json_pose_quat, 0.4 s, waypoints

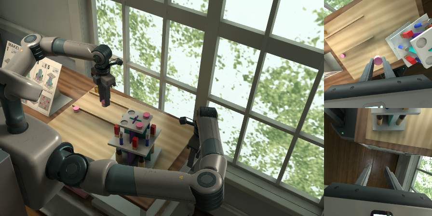R 494 -480 208, 0 10 -100, 100 0 0, 51. L 553 25 261, 0 0 -100, -32 -95 0, 31. Base. Camera -517 -853 1372, 68 36 -64, 50 -86 5
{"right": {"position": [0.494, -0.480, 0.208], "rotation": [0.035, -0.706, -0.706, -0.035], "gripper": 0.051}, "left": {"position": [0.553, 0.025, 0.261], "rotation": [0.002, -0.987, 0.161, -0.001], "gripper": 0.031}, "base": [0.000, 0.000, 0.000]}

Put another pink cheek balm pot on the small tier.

{"left": {"position": [0.499, -0.096, 0.314], "rotation": [0.002, -0.974, 0.229, 0.000], "gripper": 0.025}}
